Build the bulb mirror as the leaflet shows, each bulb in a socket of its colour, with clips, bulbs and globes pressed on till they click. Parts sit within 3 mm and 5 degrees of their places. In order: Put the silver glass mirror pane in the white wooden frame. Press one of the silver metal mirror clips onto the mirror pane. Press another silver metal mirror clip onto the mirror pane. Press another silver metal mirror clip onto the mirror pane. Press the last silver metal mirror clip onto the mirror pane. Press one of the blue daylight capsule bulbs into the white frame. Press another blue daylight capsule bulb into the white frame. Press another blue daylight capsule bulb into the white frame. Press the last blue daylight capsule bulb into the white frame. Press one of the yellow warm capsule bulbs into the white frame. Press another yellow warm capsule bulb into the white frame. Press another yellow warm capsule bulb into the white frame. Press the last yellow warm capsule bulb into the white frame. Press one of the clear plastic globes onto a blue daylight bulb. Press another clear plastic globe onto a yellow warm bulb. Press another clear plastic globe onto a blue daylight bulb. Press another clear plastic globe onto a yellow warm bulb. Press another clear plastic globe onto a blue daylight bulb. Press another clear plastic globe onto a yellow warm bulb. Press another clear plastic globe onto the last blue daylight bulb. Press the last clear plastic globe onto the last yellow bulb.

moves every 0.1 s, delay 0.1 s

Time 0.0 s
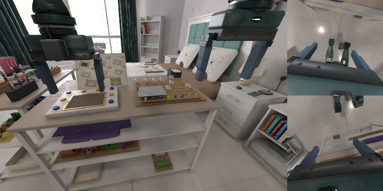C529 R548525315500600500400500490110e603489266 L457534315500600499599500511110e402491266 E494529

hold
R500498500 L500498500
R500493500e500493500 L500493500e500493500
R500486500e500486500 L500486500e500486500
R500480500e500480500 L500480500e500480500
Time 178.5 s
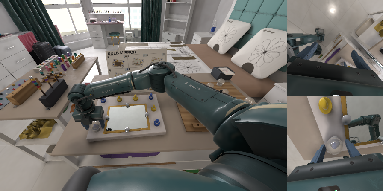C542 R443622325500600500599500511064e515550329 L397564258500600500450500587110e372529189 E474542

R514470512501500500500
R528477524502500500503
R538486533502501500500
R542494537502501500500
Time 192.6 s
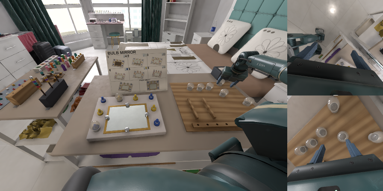C542 R635608393513595529590501457067e613542304 L397564258500600500450500587110e372529189 E474542

R520517502
R509515502
R502510500
hold
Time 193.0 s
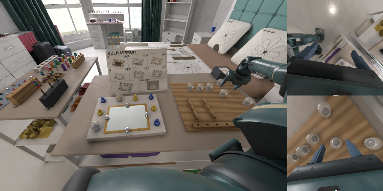C542 R643614393514595529590500456067e609544309 L397564258500600500450500587110e372529189 E474542

hold
R500500500
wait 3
R500508500
R500516500
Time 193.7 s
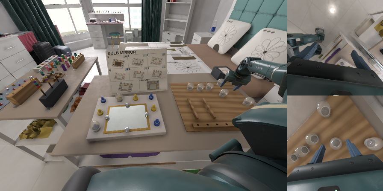C542 R643615393514595529590500456067e609544309 L397564258500600500450500587110e372529189 E474542

R500522500
R499523500500501500500
R500521500
R500517500
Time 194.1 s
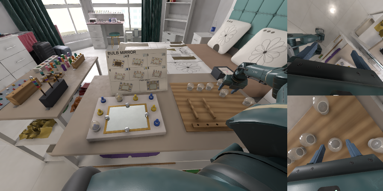C542 R643622393515595529589500455067e606547312 L397564258500600500450500587110e372529189 E474542

R500509500
R500503500
hold
R500500500500500500467
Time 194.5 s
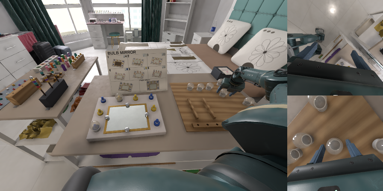C542 R643627393515595529589500455067e605549313 L397564258500600500450500587110e372529189 E474542

hold
hold
hold
hold
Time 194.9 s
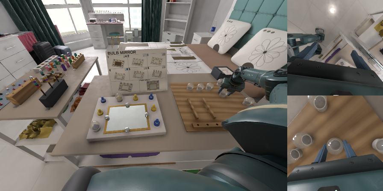C542 R643627393515595529589500455048e605549313 L397564258500600500450500587110e372529189 E474542

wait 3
R500485500
R500468500
R497453499
R490449499500499500500
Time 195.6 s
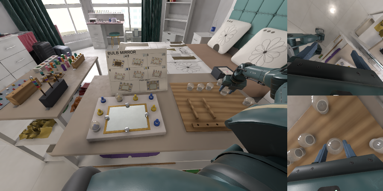C542 R642621393515595529589500455048e607546311 L397564258500600500450500587110e372529189 E474542

R473458497500495500500
R455472496500491500500
R444487495500490500500
R440496495500489500500
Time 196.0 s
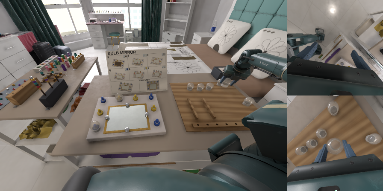C542 R632604392513594530592500461048e614541303 L397564258500600500450500587110e372529189 E474542

R440500495500489500500
R439501495499489501500
R440500495499490501500
R440500495500489501500
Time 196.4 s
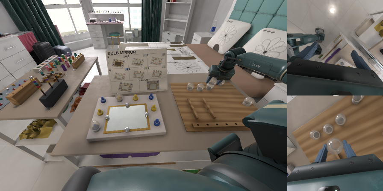C542 R607603391508594532597500475048e615541300 L397564258500600500450500587110e372529189 E474542

R440501494500489500500
R440501494500490500500
R440500494499490500500e488495517 Le500501500
R440500494499489501500
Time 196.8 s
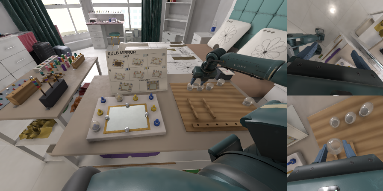C542 R582603389504594533600500490048e613541304 L397564258500600500450500587110e372529189 E474542

R441499495500489501500
R440501494500490500500
R440500494500490500500
R440500494500490500500e475496523
